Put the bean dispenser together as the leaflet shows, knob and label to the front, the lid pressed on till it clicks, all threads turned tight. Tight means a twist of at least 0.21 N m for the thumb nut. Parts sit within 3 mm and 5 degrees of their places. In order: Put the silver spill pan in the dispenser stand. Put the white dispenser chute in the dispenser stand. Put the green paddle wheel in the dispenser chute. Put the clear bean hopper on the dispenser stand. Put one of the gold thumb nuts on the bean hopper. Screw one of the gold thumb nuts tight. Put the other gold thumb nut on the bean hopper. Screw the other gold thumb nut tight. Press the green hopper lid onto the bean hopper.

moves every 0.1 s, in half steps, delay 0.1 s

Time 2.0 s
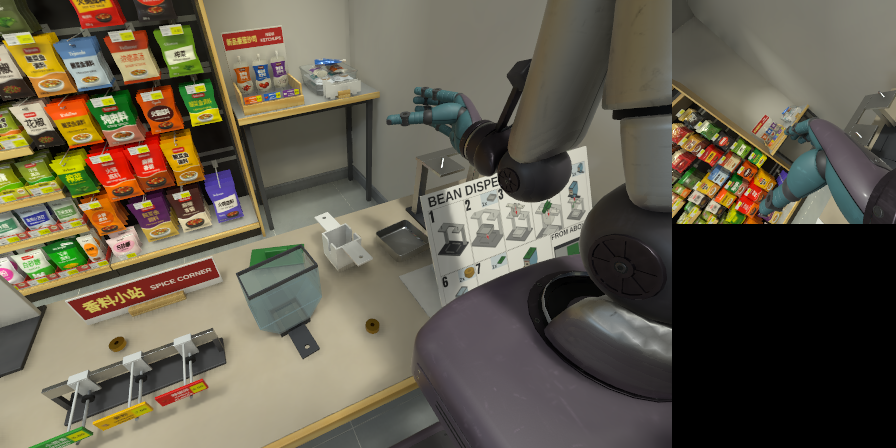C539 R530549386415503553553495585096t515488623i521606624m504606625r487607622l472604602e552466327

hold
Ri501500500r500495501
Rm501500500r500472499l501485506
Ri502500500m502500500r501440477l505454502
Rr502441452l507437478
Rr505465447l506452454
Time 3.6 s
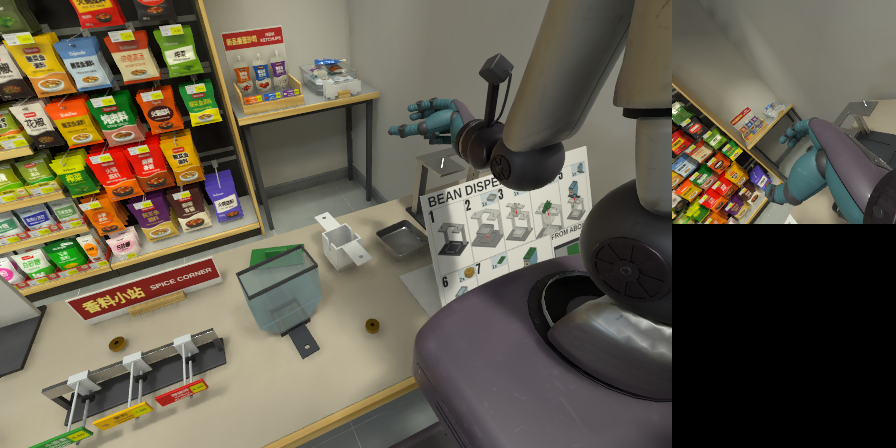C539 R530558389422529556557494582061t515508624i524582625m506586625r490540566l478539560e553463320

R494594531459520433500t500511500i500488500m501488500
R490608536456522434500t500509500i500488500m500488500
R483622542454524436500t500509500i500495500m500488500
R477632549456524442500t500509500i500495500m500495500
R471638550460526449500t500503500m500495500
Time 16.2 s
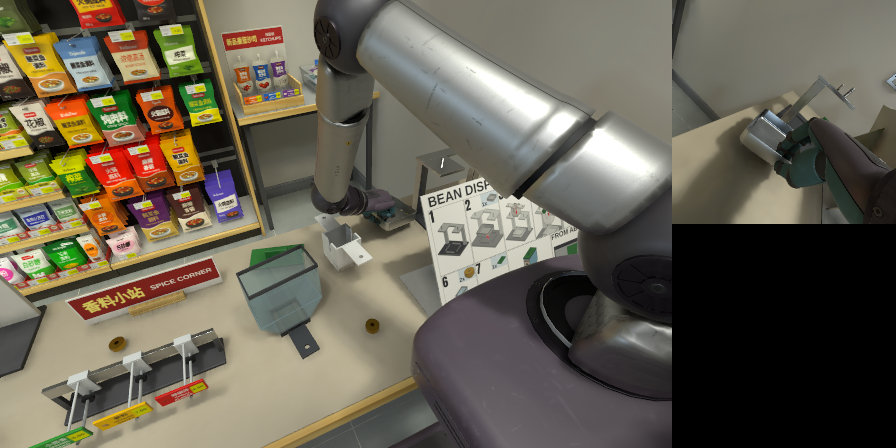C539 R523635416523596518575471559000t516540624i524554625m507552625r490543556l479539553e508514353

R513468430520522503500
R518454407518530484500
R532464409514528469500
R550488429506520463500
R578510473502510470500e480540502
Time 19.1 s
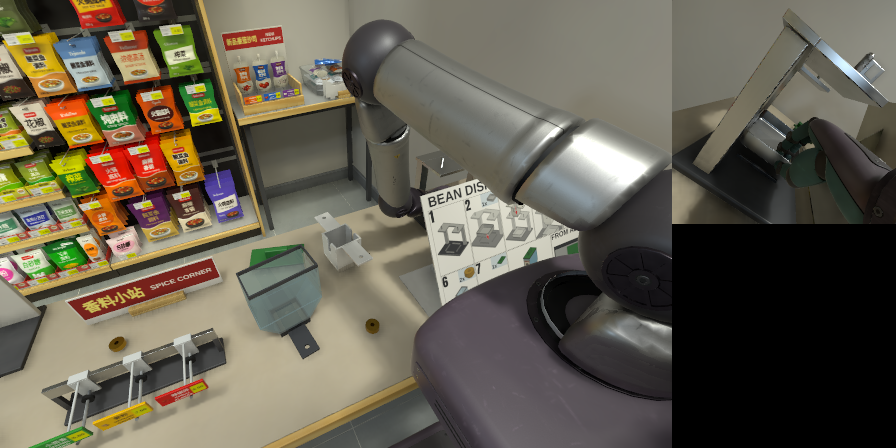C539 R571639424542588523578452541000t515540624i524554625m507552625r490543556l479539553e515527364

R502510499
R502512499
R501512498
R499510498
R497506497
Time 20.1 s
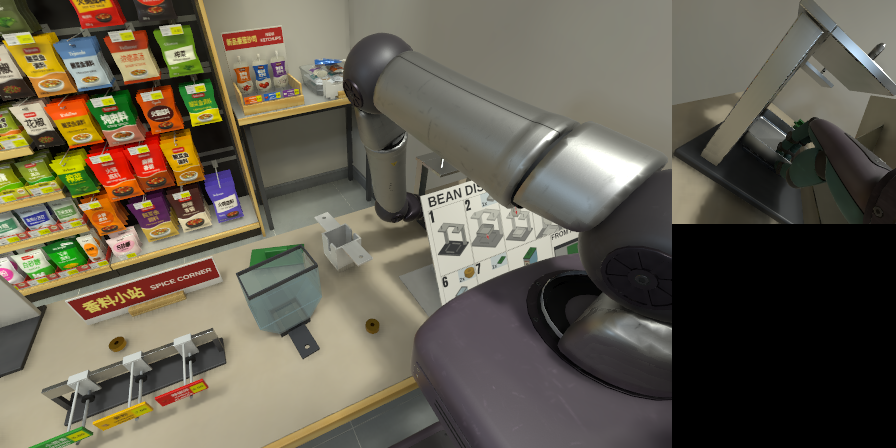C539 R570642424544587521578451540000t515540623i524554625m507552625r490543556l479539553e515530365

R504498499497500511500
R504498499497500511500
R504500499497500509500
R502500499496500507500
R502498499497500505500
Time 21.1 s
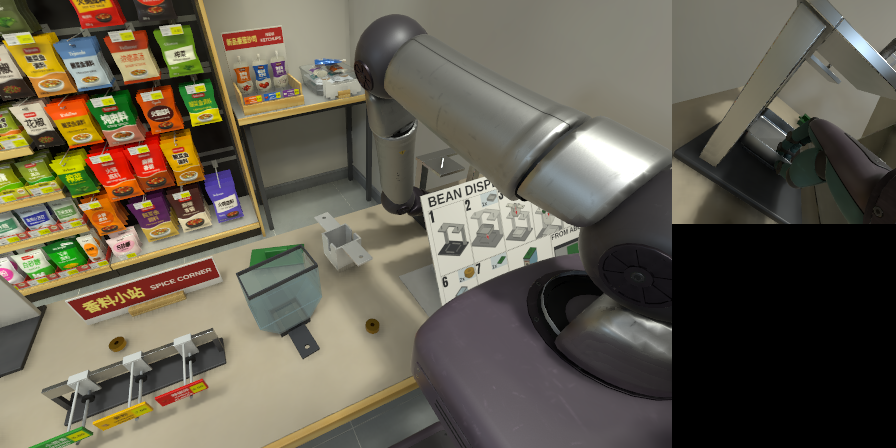C539 R571642424536592518582460541000t515540623i524554625m507552625r490543556l479539553e519526366

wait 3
R499498498501500502500
hold
R500498500500500506500
R502498499498500507500
R502498499498500507500
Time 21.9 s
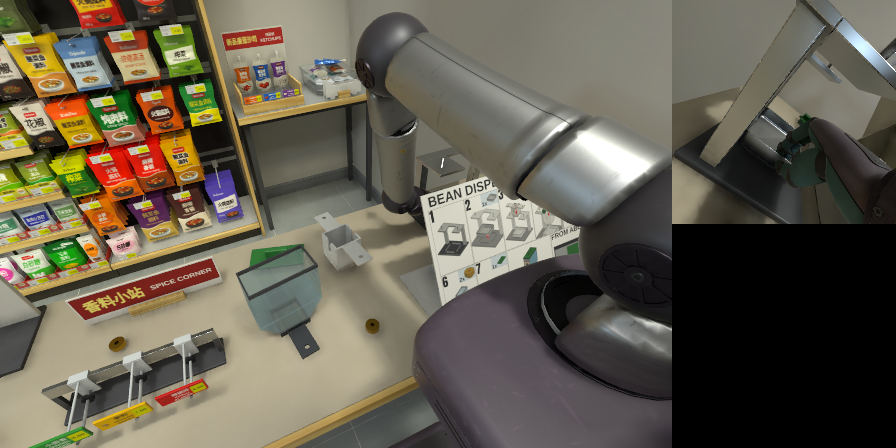C539 R571642424534592518583461541000t515540623i524554625m507552626r490543556l479539553e520525366

R500498500498500507500
hold
hold
hold
hold
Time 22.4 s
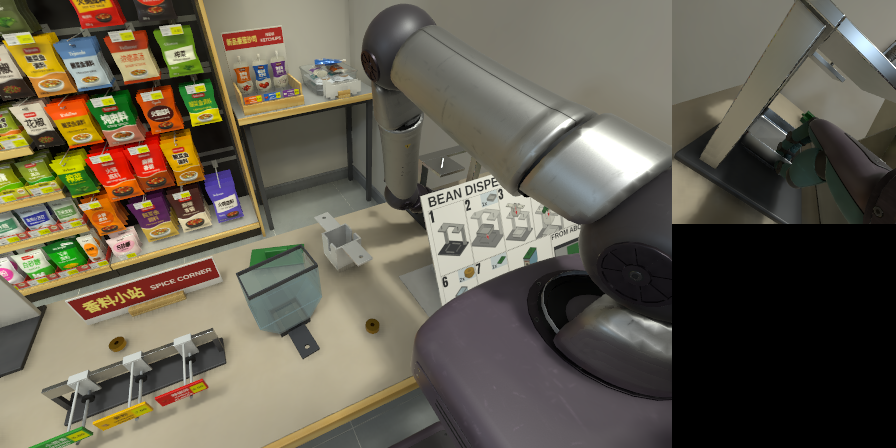C539 R571642425531594516584465542000t515540623i524554625m507552626r490543556l479539553e522523367

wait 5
R499500498t501510496i499495498m499494497
Rt500499500i500499500m500499500
Rt500498500i500502500m500502500
Rt500496500i500504500m500504500
Rt500494500i500506499m500509499r500499502l500500502
Ri500506500m500509499r500498504
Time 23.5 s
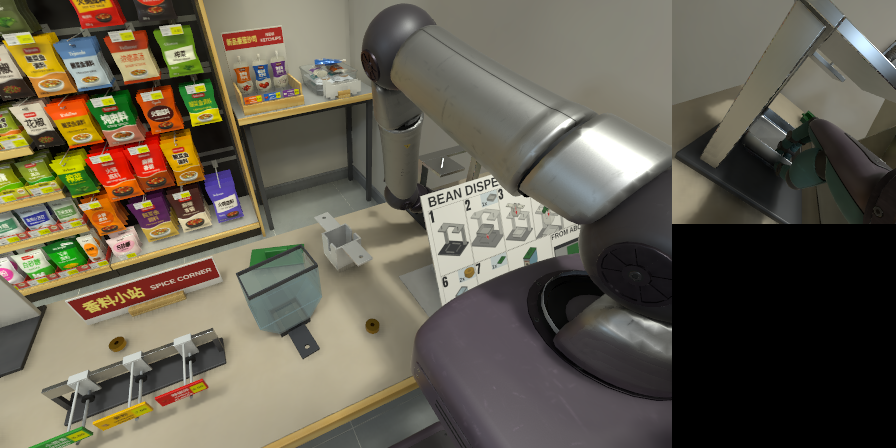C539 R571642425530594516584465542003t515538624i524557625m507555626r490543556l479539553e522523367

Ri500504500m499505499r500499503l500501504
Rt500498501i500501501m499501500r500499506
Rm499499500l500500503
Ri500499500m500499500r500499505
R501490498m500499500r500500502l500500502
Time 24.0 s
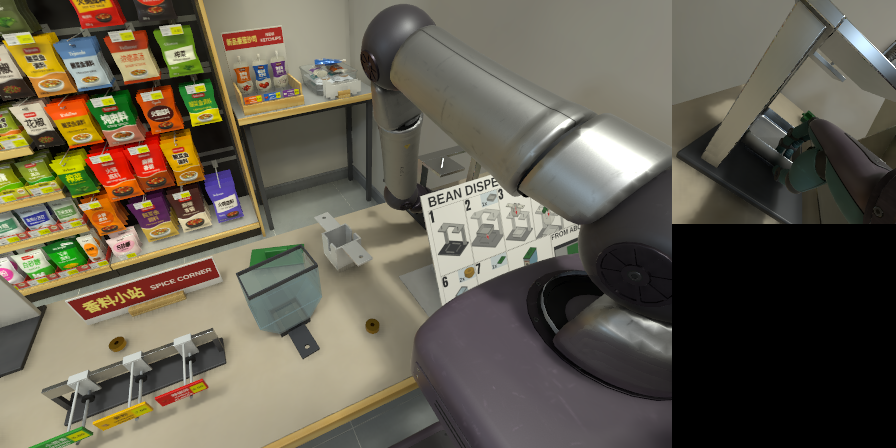C539 R570642425530594517584465542015t515532624i524562626m506562625r490541563l479539558e521524367

R501476498r500500502
R495466491r500500501e494470485
R483464478
R467468460
R452476443
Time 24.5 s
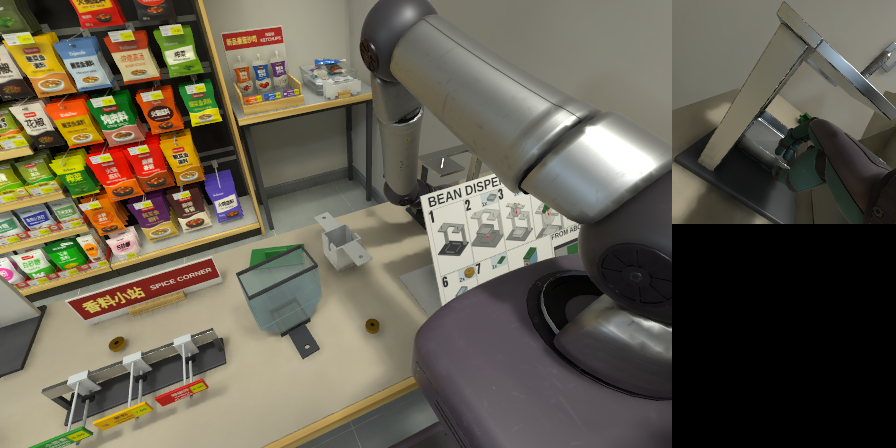C539 R570638423530594517584465542014t515532625i524561625m507561625r490540566l478539560e521520365

R448482438
R454488443
R466490456
R479494471
R487496483
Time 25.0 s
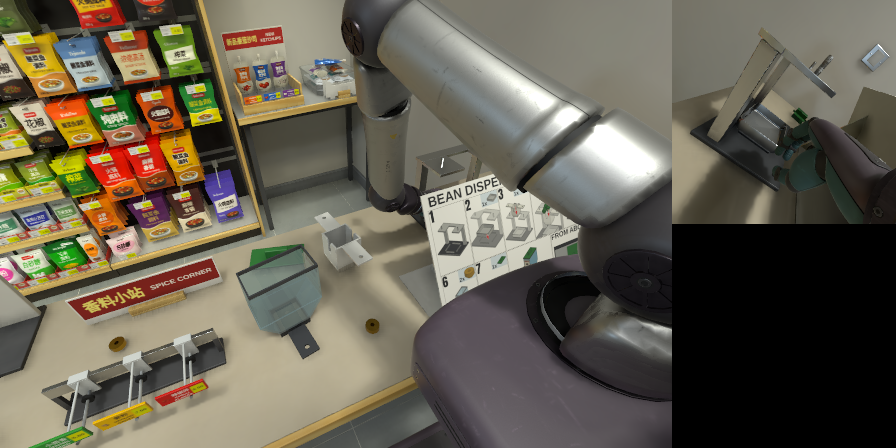C539 R560634413531594517584465542014t515532625i524561625m507561625r490540566l478539560e515514359

hold
R498498494
hold
hold
hold
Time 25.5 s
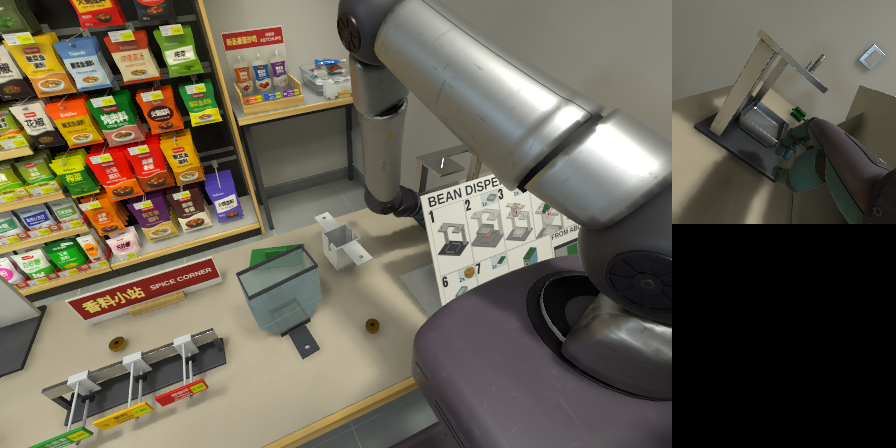C539 R558634410531594517584465542014t515532625i524561625m507561625r490540566l478539560e514513358

hold
Rt500495501i500507502m499497498
Rt499482502i498521503m499486486
Rt500467501i498534501m499480466
Rt500465498i494534497m500488459
R502500499t501472496i495525495m500497467
Ri494512497m501501482
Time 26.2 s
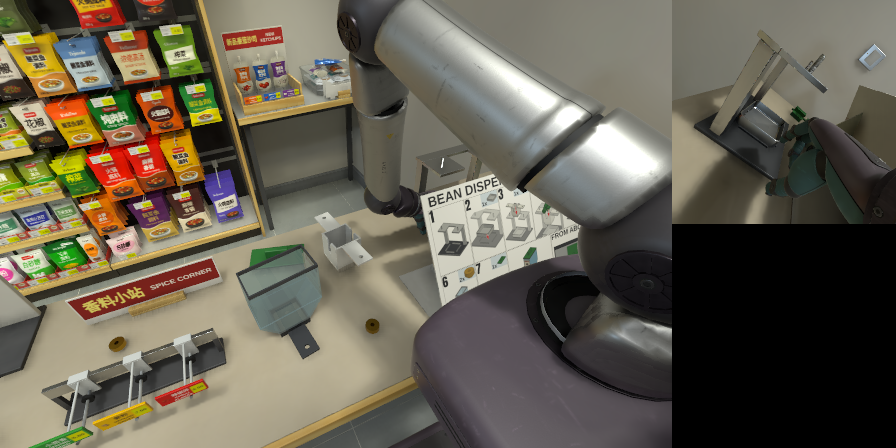C539 R558634410531594517584465542049t515503626i521593627m505542593r490540566l478539560e514513358

hold
Ri498501500
Rm500500499
hold
hold
hold
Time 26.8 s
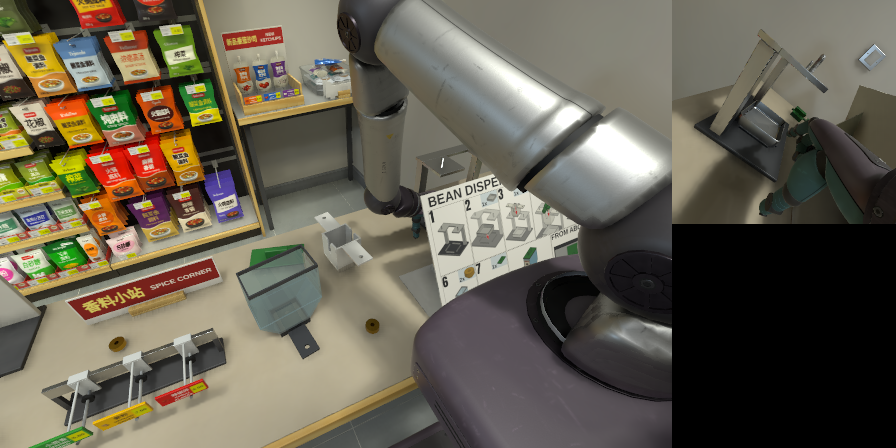C539 R558634410531594517584465542071t515488623i516605624m506543575r490540566l478539560e514513358

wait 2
R487490491503498510500t500504501i500498501
R468478484506498519500t500518501i500488501e497462476
R440462474510496533500e498434457
R417448466513494544500t499514500i499487500e502416443
R397440462512494549500t499514500i499488500e508406435
R383436457511496545500t500515500i500487500
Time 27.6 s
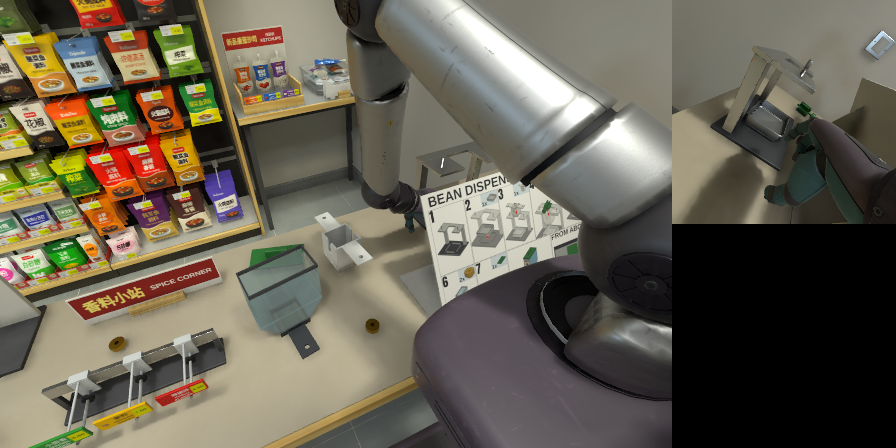C539 R549629408516596522588476542047t515505624i515592625m506543575r490540566l478539560e514504352

R373436458507496538500t500515500i500488500
R368436462504498528500t500511500i500488500
R366438462499498517500t500508500i500488500
R361442466495500506500t500507500i500488500
R357450467488502489500t501500500i500496500m500500499
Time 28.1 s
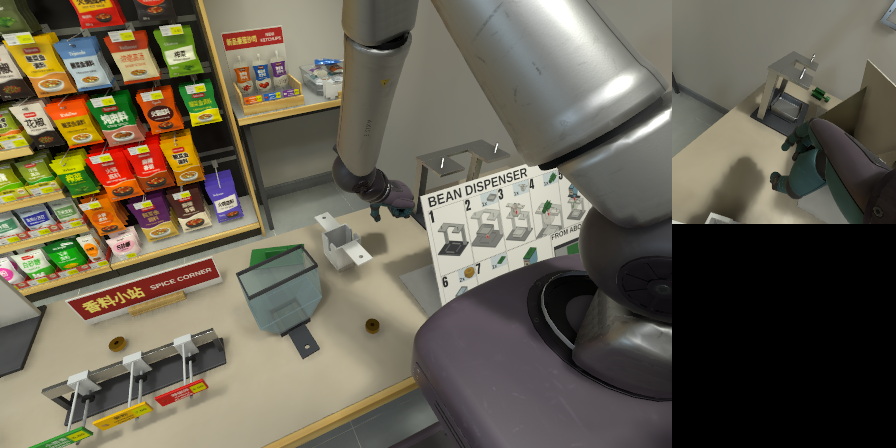C539 R522616400491596527590496543019t515524624i515573625m506543575r490540566l478539560e517488340

R352460466482504474500t501509498i501490498m500500497r500500498l501500498e462528492
R355474468479504463500t501500500i500497500m501500500r500499500l501500500
R366488469477504457500t500508498i501490497m500500499r500500499l500500499
R401512475481504464500t499499501i499501501m500500502r500500501l500500501
R439530485486504475500t500504499i500496499m499500500
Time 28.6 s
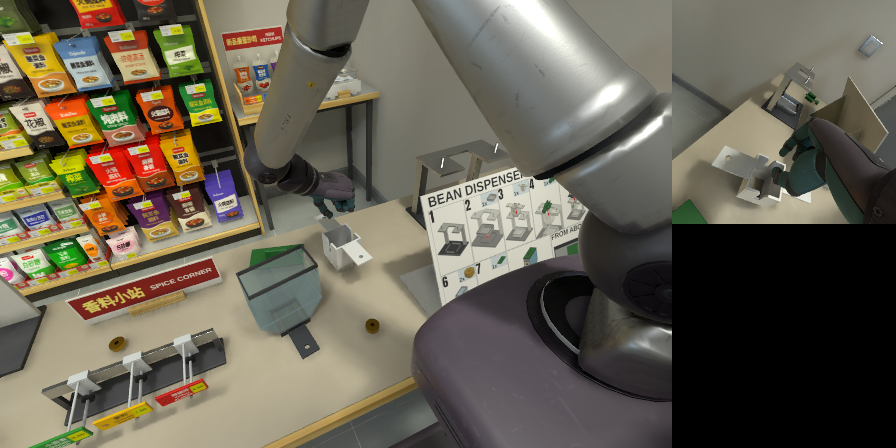C539 R493609394508598516589485542008t516530623i516562625m507543573r490540565l479539559e509494338

R475536493t500497501i499504501m500500501
R493528498496500495500t500498501i500503501
R499516498
R502506499
hold
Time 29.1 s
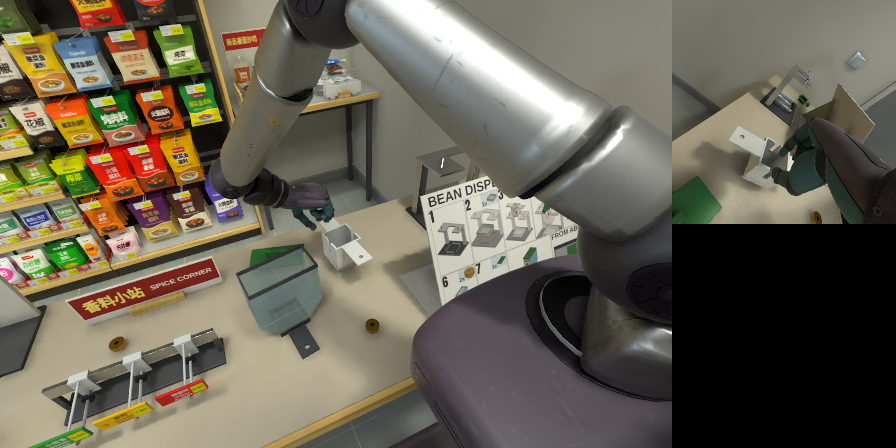C539 R485614392520597510588478542009t515529624i515564626m506543574r490540566l479539560e502505340

hold
hold
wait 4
R505518503
R507536504
R510552505
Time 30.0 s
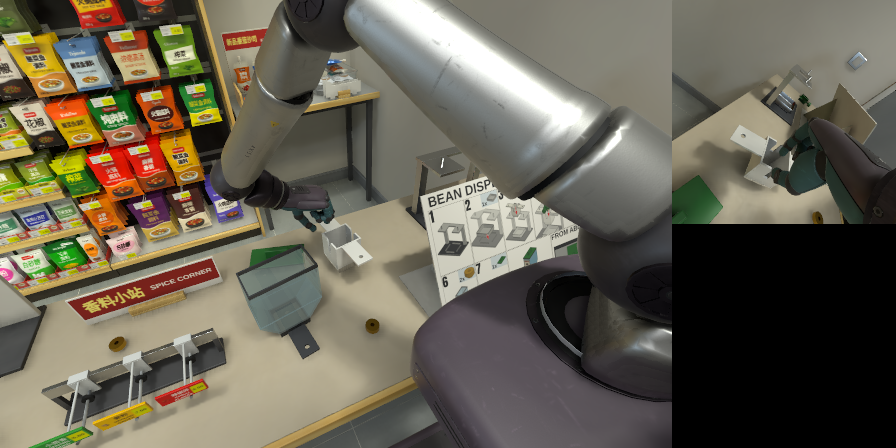C539 R485616392520598510588478542010t515529624i516565626m506543574r490540566l479539560e502505341

R510554505
R509552503e483540507
R509548503
R506538500
R506528500
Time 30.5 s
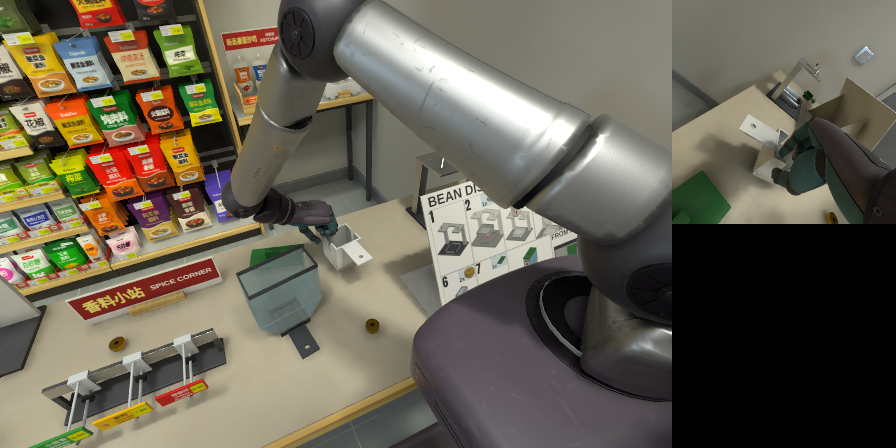C539 R487627393520598510588478542010t515529624i516565626m506543574r490540566l479539560e499513343

hold
R504506499
hold
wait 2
Rt500506500i500494500
hold
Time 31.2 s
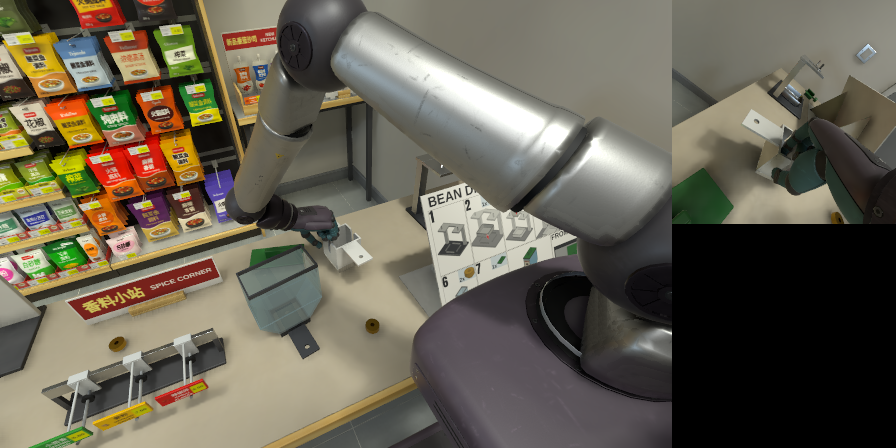C539 R487630393520598510588478542010t515529624i516565626m506543574r490540566l479539560e499516344

Ri500493500
Rt500505500i501493500
Rt500504500i501494500
Rt500505500i501493499
Rt500505500
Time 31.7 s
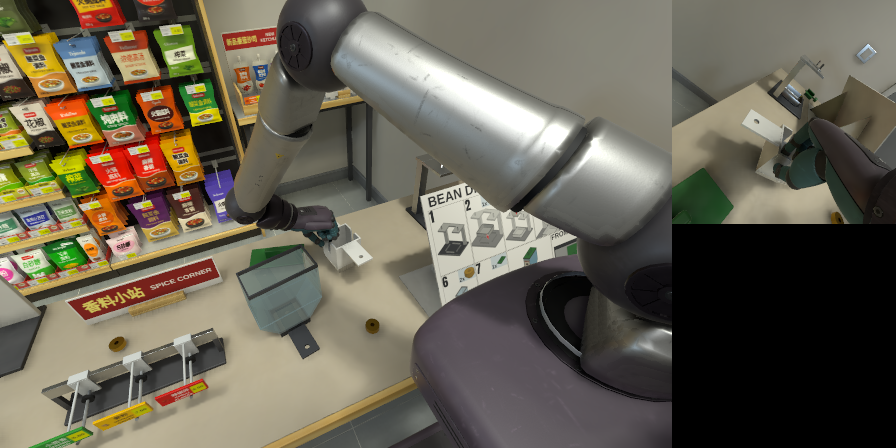C539 R487630393520598510588478542000t515537625i516555626m506543574r490540566l479539560e499516344

Rt500506498i501492497
Rt502517493i504481492m500500498r500500498l500500498
Rt504528486i506471485m500500497r500500497
Rt504532484i506469483m500500497l501500497
Rm500500497r500500497
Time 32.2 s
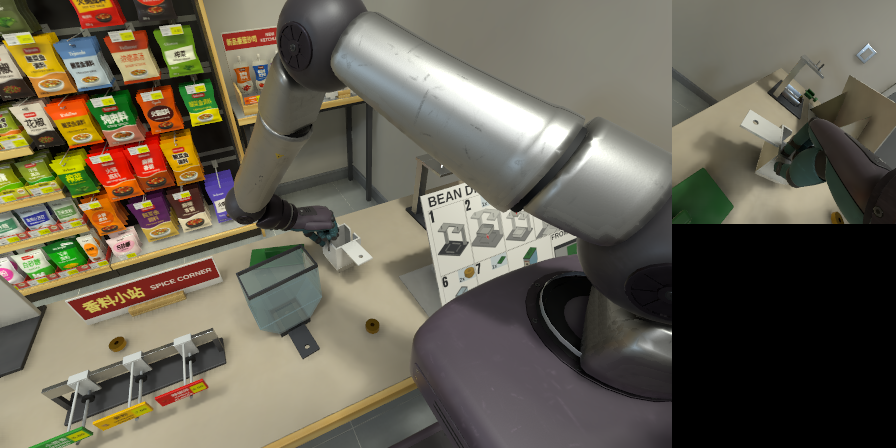C539 R487630393520598510588478542000t515539624i516552625m506543572r490540564l479539558e499516344

Rt504530485i506469483m500500497r500500497l501501497
Rm500500497
Rm500500497r500500497l500500498
Rm500500497l500500498
R502494499m500500497r500501497l500500498
R504476499
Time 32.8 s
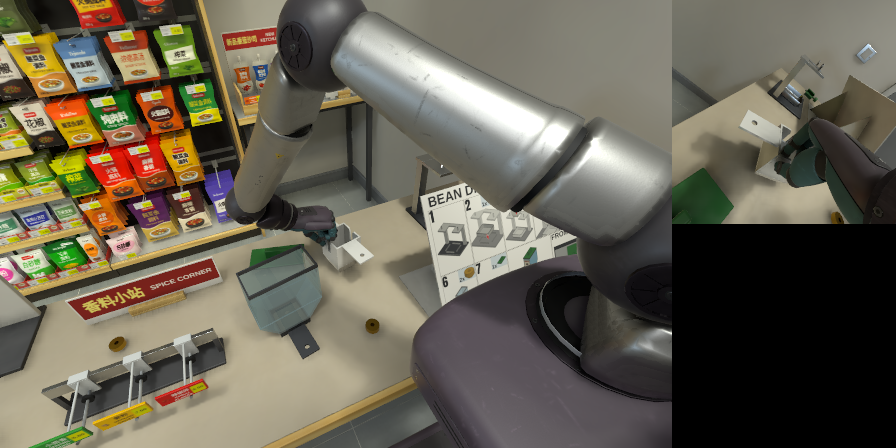C539 R487630393520598510588478542000t515540624i517552626m506543567r490540559l479540554e499516344

R507454502502498499500m500501497l500501498
R521432508504490501500t505530485r499501499
R540418515507480504500
R571408529510466507500e554388470
R596402543513456509500m500501499r500501499l500501499e570376461
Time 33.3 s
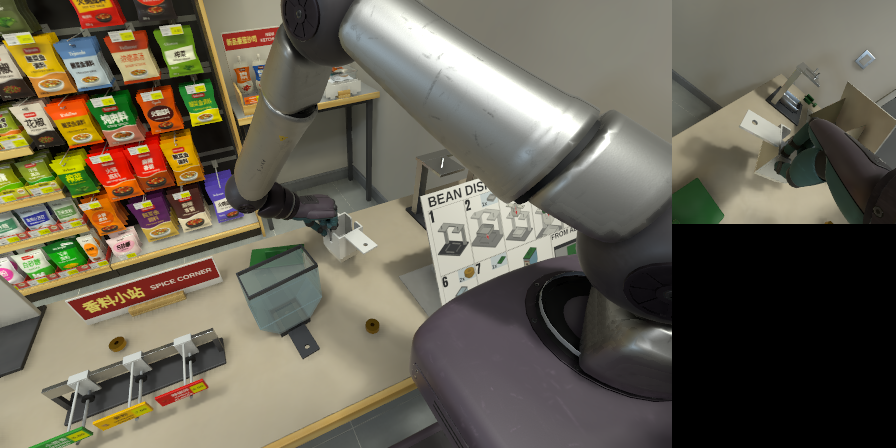C539 R489621394519597513586478546000t515540624i517552626m506544563r490542557l478541551e502507342

R615398550515448510500e580376453
R623398551517446509500
R625398549517446508500
R626398546516446504500
R628400544516448499500
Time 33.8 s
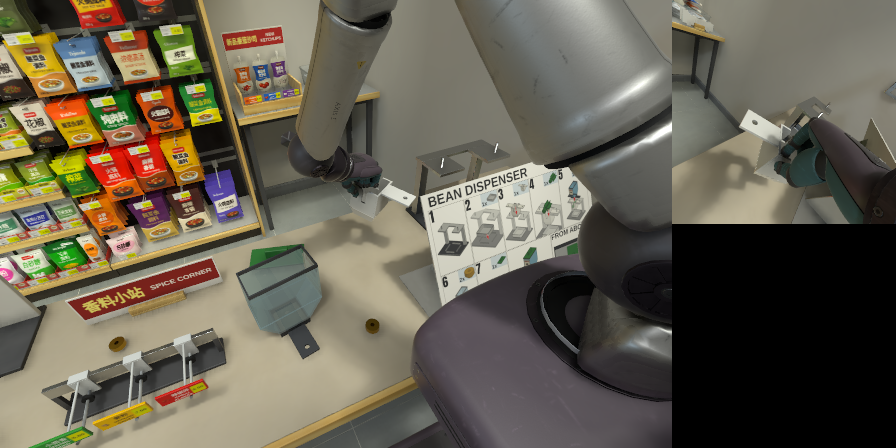C539 R511600405505596528567476571000t515540624i517552626m506545562r490542556l478542551e518482333

R628400539517450493500
R629402535517452487500
R629402533516454483500
R630402531519458478500
R631402528519460473500
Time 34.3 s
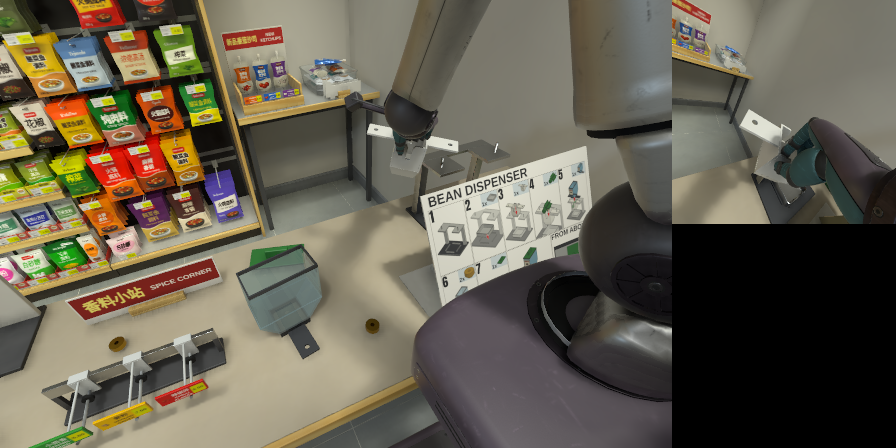C539 R536580414498592539537465586000t515540624i517552626m506545562r490542556l478542551e539468324

R631402526520460469500
R628404525521462467500
R626412525520462467500
R624422524516462468500
R607468523500462477500
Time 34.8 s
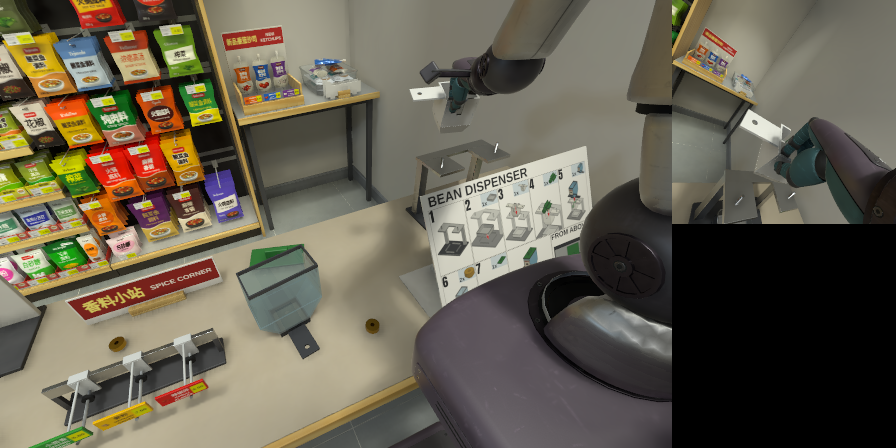C539 R563560421504586551505449586000t515540624i517552626m506545562r490542556l478542551e558462316

R585528519478464488500e568512540
R559582518460470497500e579524569
R540614515451476504500
R524620510452484508500
R511606503464490506500
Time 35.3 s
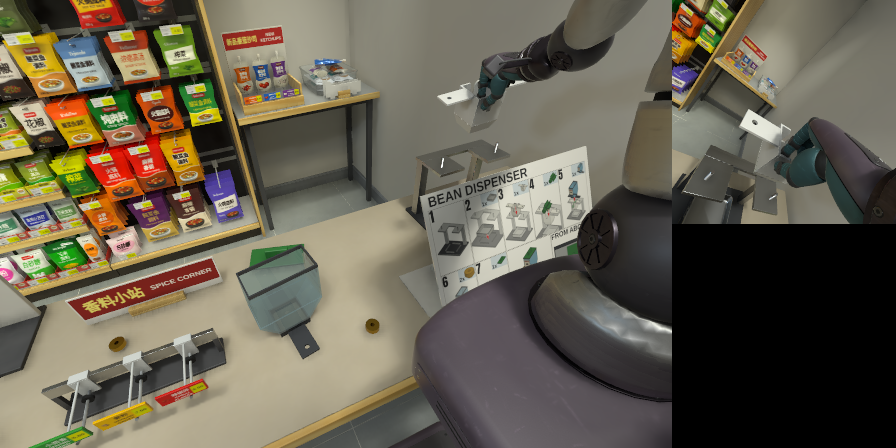C539 R579566425499592538480462590000t515540624i517552626m506545562r490542556l478542551e571464323

R504582499478494504500t506530484i506469483r500501500
R501554498
R501532498
R501514498
hold
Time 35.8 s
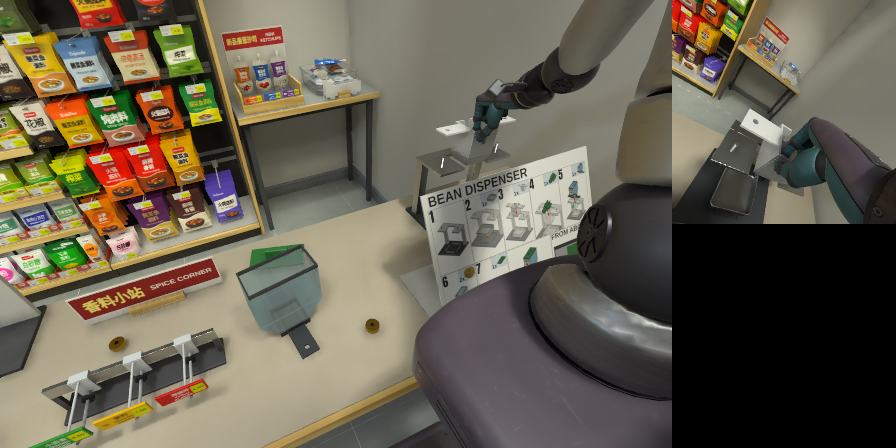C539 R581583425495597522476477594000t515540624i517552626m506545562r490543556l478542551e578470335

hold
hold
R499498498
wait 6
R499498496
hold
hold
hold
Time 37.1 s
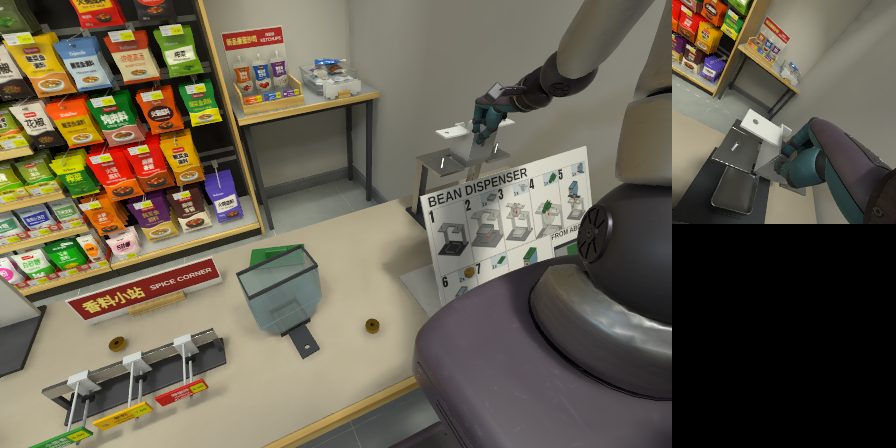C539 R580584425495597522476477594000t515540624i517552626m506545562r490543556l478542551e578471336

R499506496501500498500
R499516496503498495500
R499530496
R501540496
R501548496
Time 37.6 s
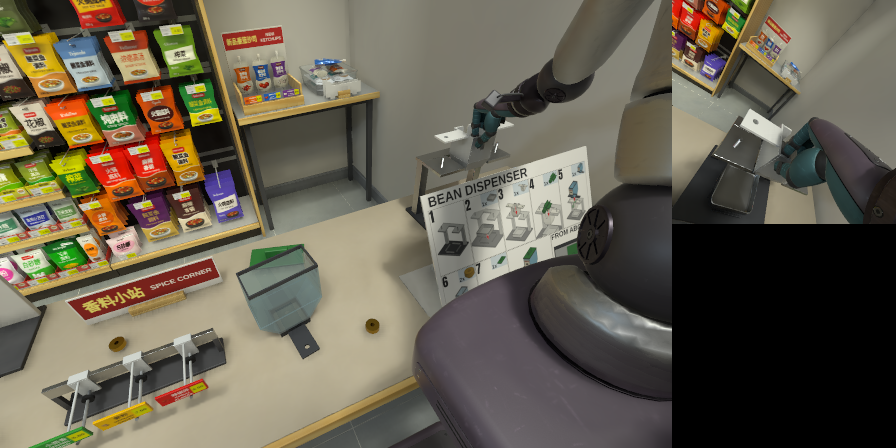C539 R580587425497597523475477594000t515540624i517552626m506545562r490543556l478542551e578472337

R501548498
R501542498
R499530498
R499516498
hold
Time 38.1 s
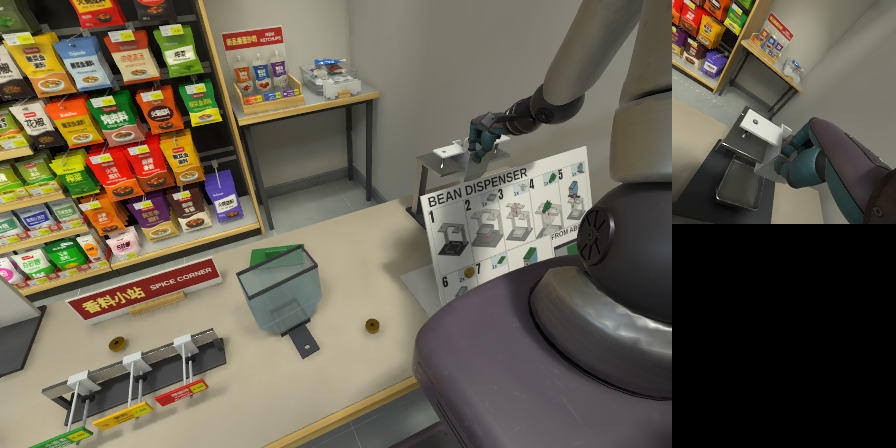C539 R580596425497597523475477594000t515540624i517552626m506545562r490543556l478542551e578476344

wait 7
R499500498
R501506498498500501500
R501510498
R501512498
R501512498
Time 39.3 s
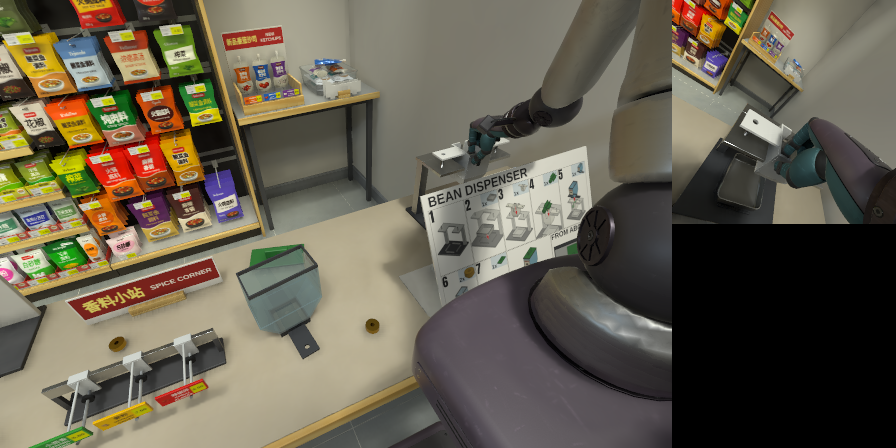C539 R581597425497597522475478594000t515540624i517552626m506545562r490543556l478542551e579477346

R501512498
R501512498
R499512498
R500512500
R499512498
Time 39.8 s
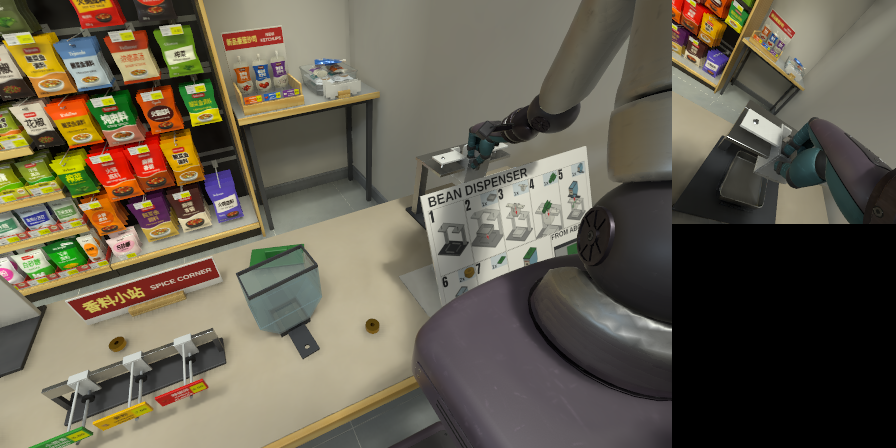C539 R581600425496597522475478594000t515540624i517552626m506545562r490543556l478542551e579479348

R501512498
R501512498
R499512498
R499512498
R499510498
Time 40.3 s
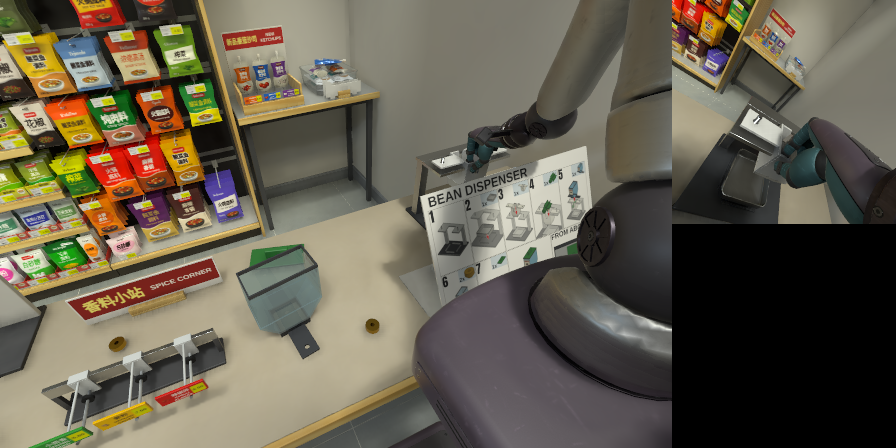C539 R581603425496597522475478594000t515540624i517552626m506545562r490543556l478542551e579481350

hold
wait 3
Rt503516494i503483493
Rt499500500i500499500
Rt500498500i500502500
Rt500496500i499504500
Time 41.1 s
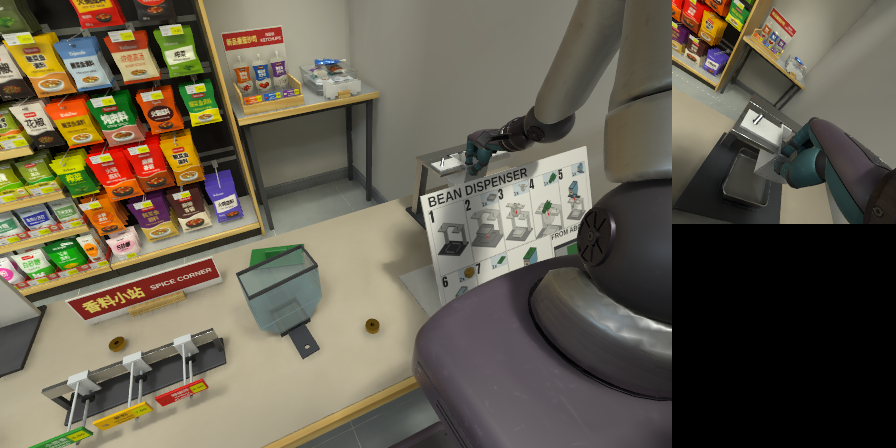C539 R581605425496597522475478594000t515539624i516553626m506545562r490543556l478542551e579482351

Rt500493499i498513500m500499503r500499502l500499501
R501500498t500492500i498516500m500498507r500500504l501498505
Rt500495500i498513499m500498506r500499505l500499504
Rt500499501i500501499m500500503r500499503l501498504
Rm500499504r500497504l500499504
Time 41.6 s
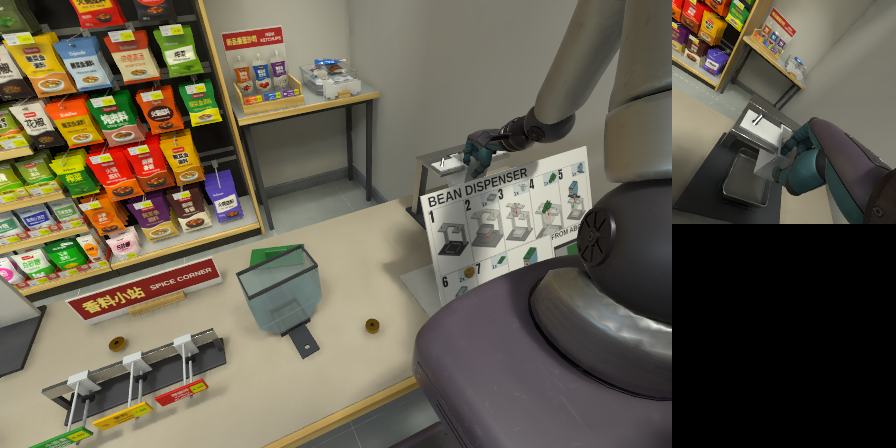C539 R581605425496597522475478594011t515530624i515567626m506543568r490543560l478540554e579482351

Rt500502500i501495499l501499504
R499490496m500499504r500498503
R498476494r500500502
R500456492m500501502l500500501
R502440491r500501501
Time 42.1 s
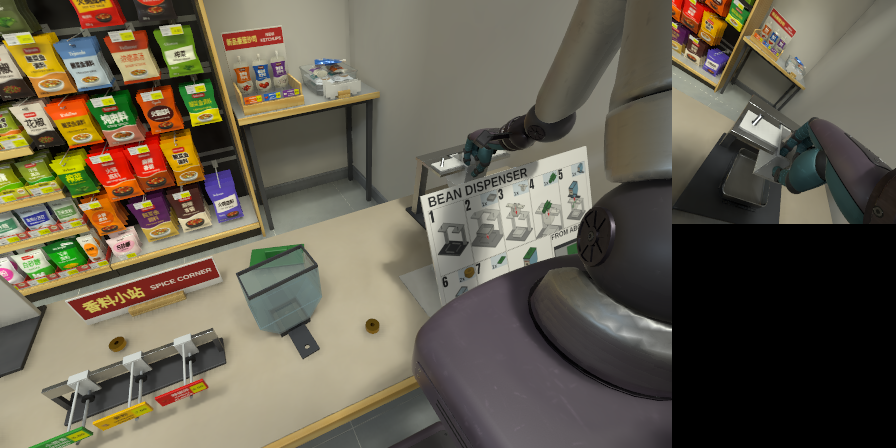C539 R581603425496597522475478594006t515532624i516563625m507542572r490539564l479539559e579481350

R502434491r500501501
R502440491m500501501r500500501
R500454492
R500468494
R501480496
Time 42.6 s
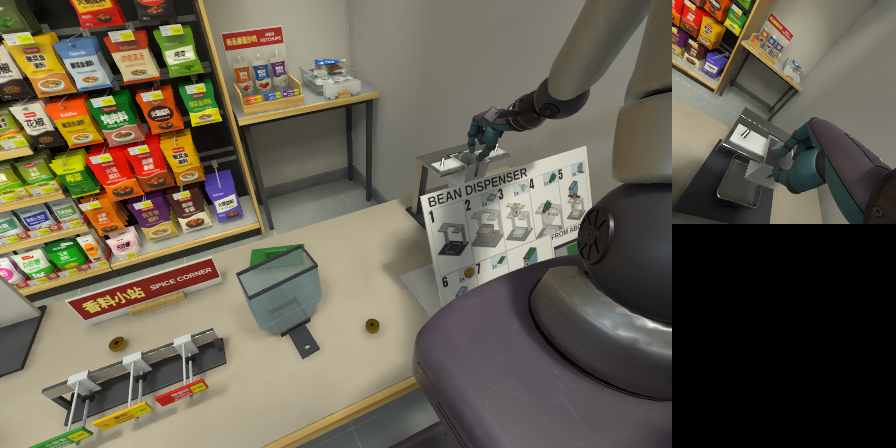C539 R581592424497597522475478594007t515532624i516563625m507544574r490540566l479539559e578474341

hold
hold
hold
hold
R523502500501498496500t500486500i499513500
R548508500504496493500t500484500i499516500
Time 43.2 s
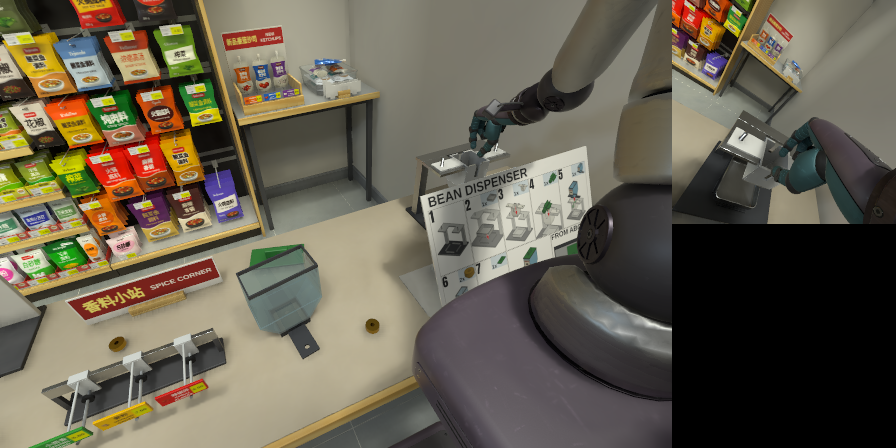C539 R581590424496597522475478594007t515532624i516563625m507544574r490540566l479539559e578473339

R587514504507494488500t500486500
R616518505509490483500i500506500
R639522511510482476500
R649524519510470472500
R636524531507454469500
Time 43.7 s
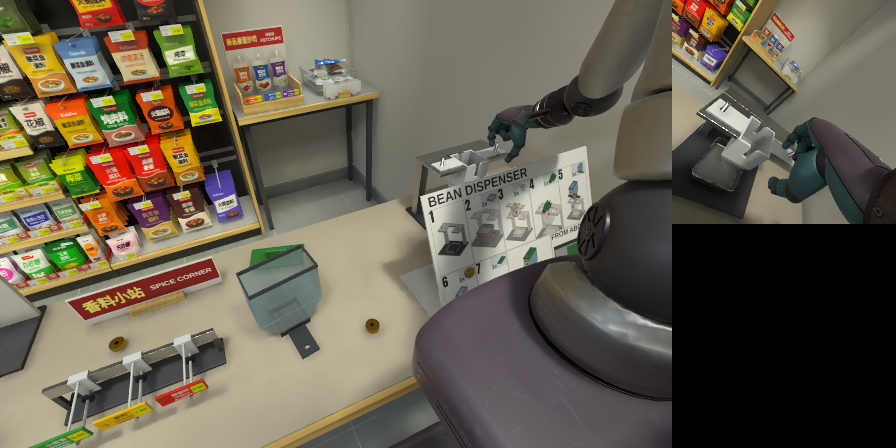C539 R598592425504596526467476591030t515516624i515578625m507544574r490540566l479539559e585477343

R614522541503438468500
R583518549499428467500
R558514550495424468500
R542516544493422469500
R537520533493422471500
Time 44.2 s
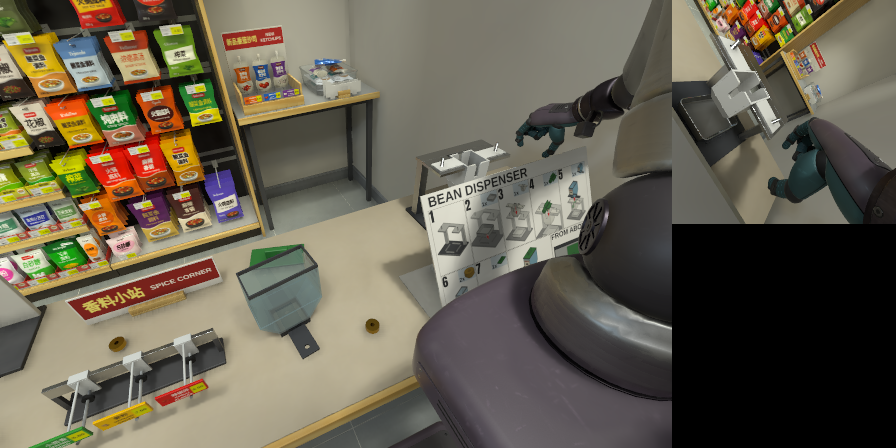C539 R621597434513594533428486568031t515515624i515578625m507544574r490540566l479539559e595490353

R544536514497422470500
R554550492502422472500
R569572459509426474500
R580588433514432477500
R581598416518442482500e576568488
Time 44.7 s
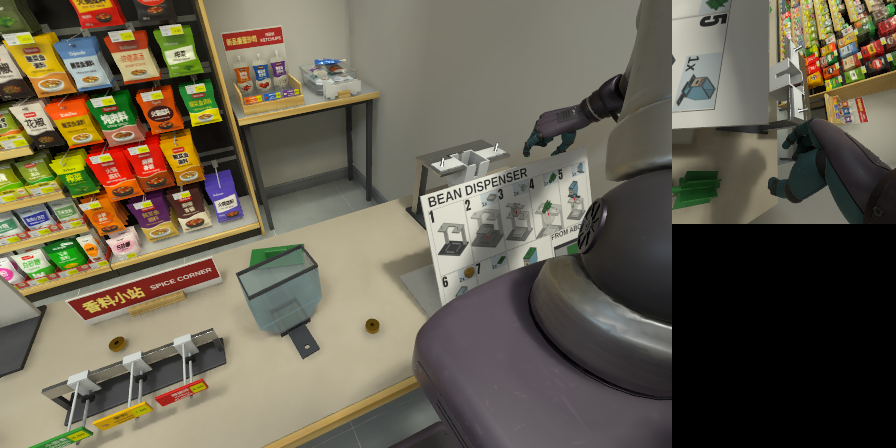C539 R631605437513591539402505520031t515515624i515578625m507544574r490540566l479539559e602506362

R575598415517452487500e572566483
R554588430514468490500e560556484
R537574449508480493500
R520552469
R509536481
